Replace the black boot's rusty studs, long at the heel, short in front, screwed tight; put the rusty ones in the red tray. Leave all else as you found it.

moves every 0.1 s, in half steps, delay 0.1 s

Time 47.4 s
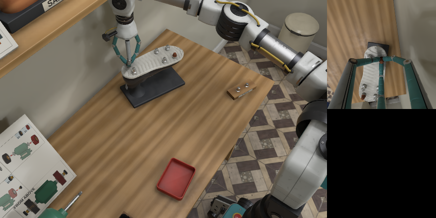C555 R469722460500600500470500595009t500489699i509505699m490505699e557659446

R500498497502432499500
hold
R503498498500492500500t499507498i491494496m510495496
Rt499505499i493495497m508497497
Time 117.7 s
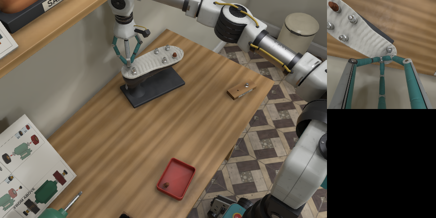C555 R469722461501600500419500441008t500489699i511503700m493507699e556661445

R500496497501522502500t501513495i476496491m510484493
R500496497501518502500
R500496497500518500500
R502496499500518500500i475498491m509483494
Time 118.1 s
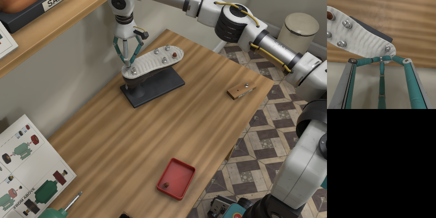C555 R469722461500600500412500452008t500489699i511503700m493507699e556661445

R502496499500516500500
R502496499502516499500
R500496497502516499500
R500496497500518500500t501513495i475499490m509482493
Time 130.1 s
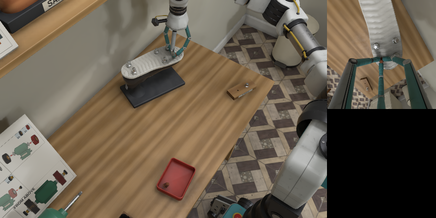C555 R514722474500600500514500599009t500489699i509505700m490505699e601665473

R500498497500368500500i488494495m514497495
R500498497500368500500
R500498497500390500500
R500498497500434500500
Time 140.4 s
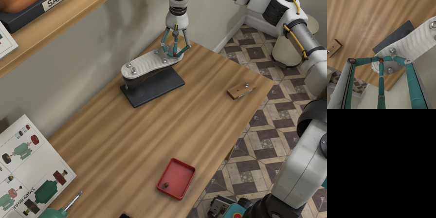C555 R514722474500600500419500558015t500485699i512507699m488506699e601666473

R500496497500508500500
R500496497500546500500i501501500m498501500
R500496497500588500500t500499500i502501500
R500498497500618500500m498501500
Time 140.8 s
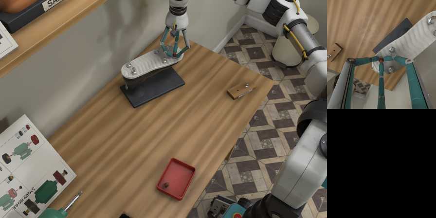C555 R514722474500600500428500569017t500485699i513507699m487507699e601666473

R500498497500630500500t500499501e506498501
R500498497500634500500
R502496499500636500500
R502496496502636499500
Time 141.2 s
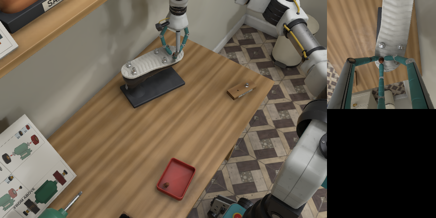C555 R513722474500600500497500600020t500484700i514508699m486508700e601665473

R502498496502636499500
R502498496502636499500
R500498497500634500500
R500498497500634500500
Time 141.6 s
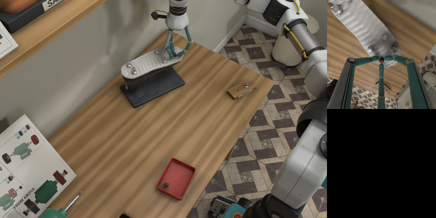C555 R514722474501600500570500571020t500484700i514508699m486508700e601665473

R500496497501636502500
R500496497501636502500
R500496497500636500500e503496500
R500498497500634500500
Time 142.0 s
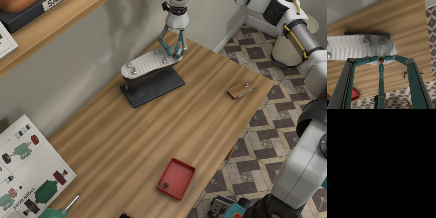C555 R514722474500600500600500498020t500484700i514508699m486508700e601666473

R500496497502634499500
R499498496502636499500
R499498496500636500500
R500498497500636500500
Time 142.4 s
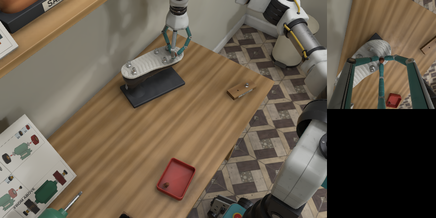C555 R514722474500600500568500426020t500484700i514508699m486508700e601665473

R500498497500634500500
R502496496500636500500
R502496496500636500500
R500496497500636500500
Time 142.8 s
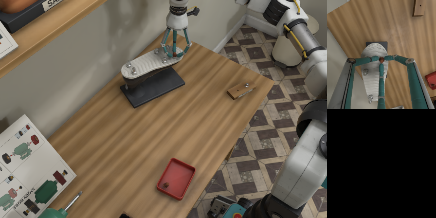C555 R514722474500600500493500400020t500484700i514508699m486508700e601665473

R500498497500634500500e500496500
R499498496500634500500
R500496497500628500500
R500496497500590500500
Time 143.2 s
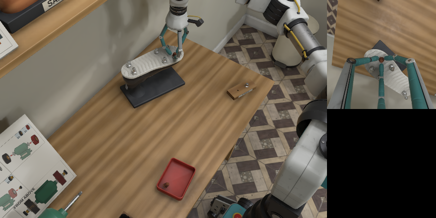C555 R514722474500600500423500436020t500484700i514508699m486508700e602665473

R500496497500548500500
hold
hold
hold
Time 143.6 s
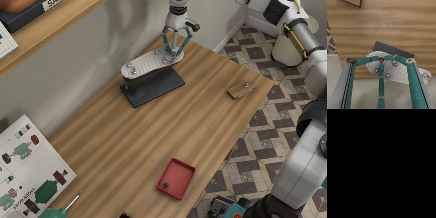C555 R514722474500600500408500462020t500484700i514508699m486508700e601665473

hold
R500498497t500506500i497498501m504498500
hold
Rt500506500i496498500m504498500
Rt500501500i495497500m504498500
Rt500500499i495497500m504497500
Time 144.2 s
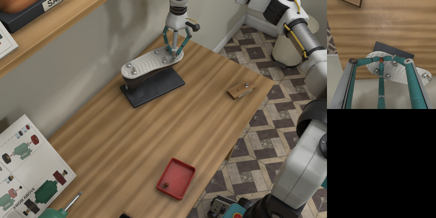C555 R514722474500600500408500462012t500488700i511506700m489506700e602665473

Rt500503499i499500500m501499500
Rt500508497i495497497m505497497
Rt500512496i490495495m511495495
R500498497500476500500t500513496i487493495m512493495
R500496497500432500500t500511496i488493495
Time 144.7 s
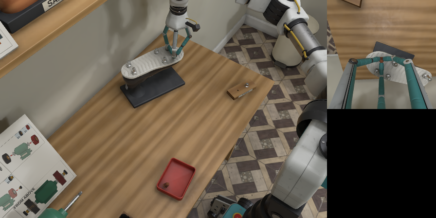C555 R514722474500600500408500461009t500489699i510506699m491505699e602665473

R500496497500394500500i488492495
R499496496500374500500m512493495
R499496496500368500500
R499498496500364500500
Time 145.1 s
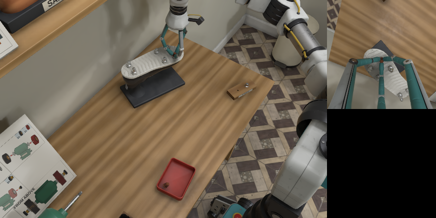C555 R514722474500600500446500416008t500490699i509506699m491505699e601665473

R500498497500364500500
R500496497500364500500
R500496497500364500500
R499496496500364500500
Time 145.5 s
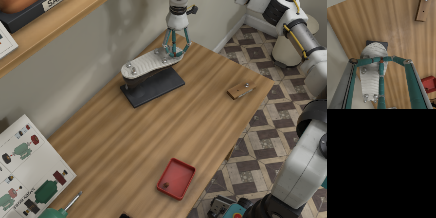C555 R514722474500600500524500403008t500490699i509506699m491505699e601666473

R500498497501366502500e506496501
R500498497501366502500
R500496497500364500500
R500498497500364500500t500509497i489490494
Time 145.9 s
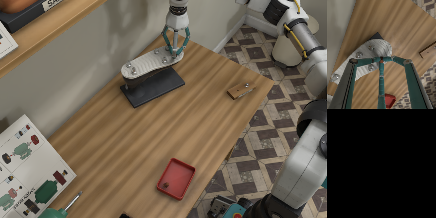C555 R514722474500600500587500450008t500490699i509506699m491505699e601665473

R500498497500364500500
R500498497500366500500
R500496497500364500500
R500496497500364500500
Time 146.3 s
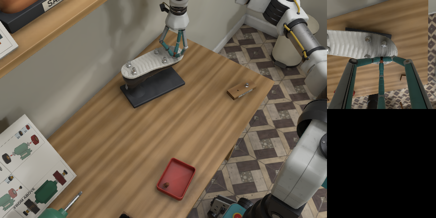C555 R514722474500600500596500529008t500490699i509506699m491505699e601665473

R500496497500364500500
R500498497500366500500
R500498497500366500500
R500498497498364501500
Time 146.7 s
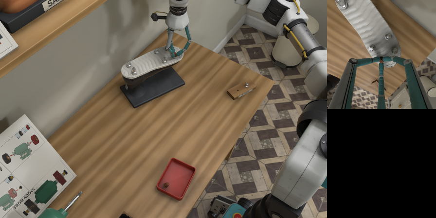C555 R514722474500600500545500589008t500489699i509505699m491505699e601665473

R500498497498364501500
R499498498500364500500
R499498496500364500500
R499498496500364500500t500510497i489491495m513494495e500496500
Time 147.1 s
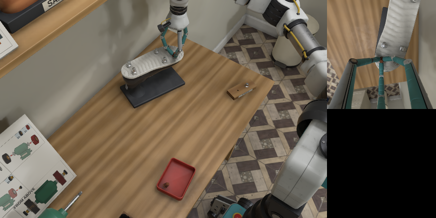C555 R514722474500600500466500594008t500489699i509505699m491505699e601666473

R500498497500388500500
R500496497500432500500
hold
hold
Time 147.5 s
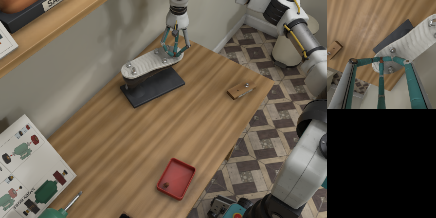C555 R514722474500600500420500559008t500489699i509505699m491505699e601665473

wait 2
Rt500505499i495496498m506497498
Rt500499500i499500500m500500501
Ri501500500m499500500
Rt500498500i501501500m499501500
Ri502501499m498501499
Rt500497500i502501500m498502500
Ri502501500m498502500
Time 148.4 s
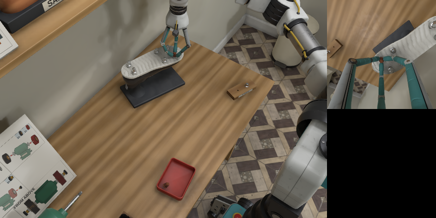C555 R514722474500600500419500558013t500487700i511507699m489506699e601665473

Ri502501500m498501500
R500498497t500499500i502501500m498501500
Rt500499500
R500498497500524500500
R500498497500566500500
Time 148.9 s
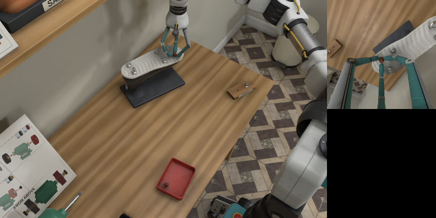C555 R514722474500600500419500559020t500484700i514508699m486508699e601665473

R500498497500606500500
R500498497502626499500
R500496497502634499500
R499496496502634499500
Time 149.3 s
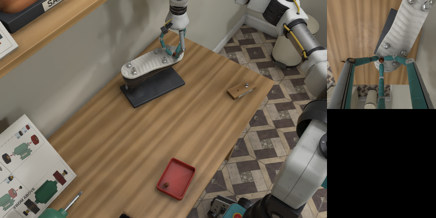C555 R514722474501600500467500594020t500483700i514508699m486508699e601665473

R499496496501636502500
R500498497501636502500
R500498497501636502500
R500498497500634500500e503496500
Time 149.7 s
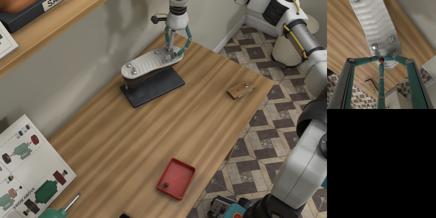C555 R514722474500600500546500589020t500483700i514508699m486508699e601666473

R500496497500634500500
R500496497500636500500
R502498496502636499500
R502498496502636499500
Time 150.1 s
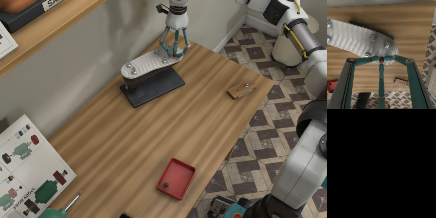C555 R514722474500600500596500528020t500483700i514508699m486508699e601665473

R499498496502634499500
R500496497500636500500
R500498497500636500500
R500498497500636500500
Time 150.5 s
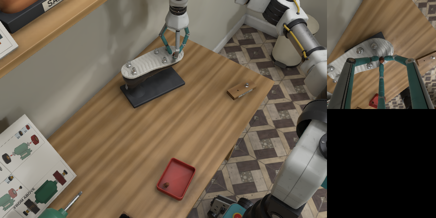C555 R514722474500600500586500450020t500483700i514508699m486508699e601665473

R500498497500634500500
R500496497500634500500
R500496497502636499500e502494499
R500496497502636499500
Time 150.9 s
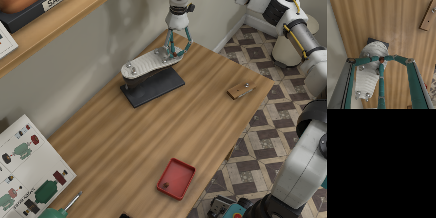C555 R514722474500600500523500403020t500483700i514508699m486508699e601666473

R499496496500636500500
R501498494500634500500
R500500497500634500500
R500498497500636500500
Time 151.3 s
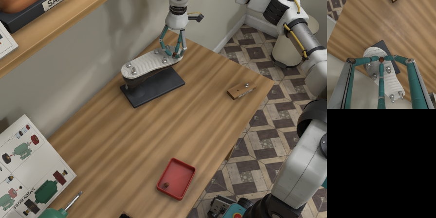C555 R514722474500600500446500416020t500483700i514508699m486508699e601665473

R500498497500612500500
R502496496500568500500
hold
hold
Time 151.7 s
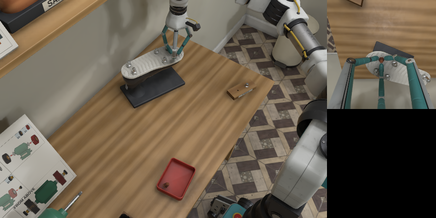C555 R514722474500600500408500460020t500483700i514508699m486508699e601665473

R500498497
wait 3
Rt500505500i497498500m504498500
hold
Rt500505500i497498500m504498500
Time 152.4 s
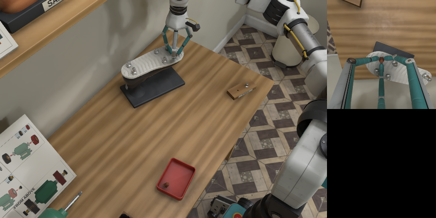C555 R514722474500600500408500462016t500486700i513507699m487507699e602665473

Rt500506500i496498501m504497500
Rt500501499m504497500
Rt500502499i499500500m501499500
Rt500506497i495497497m506497497
Rt500511497i490494495m511494495
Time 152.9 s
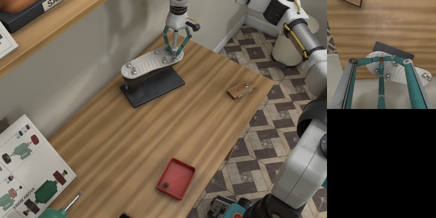C555 R514722474500600500408500461011t500488700i511506700m490506700e602665473

R499496496500476500500t500512496i488493494m512493494
R499496496500434500500i488493495
R499496496500396500500m512493495
R499496496500374500500t500510497i489493496
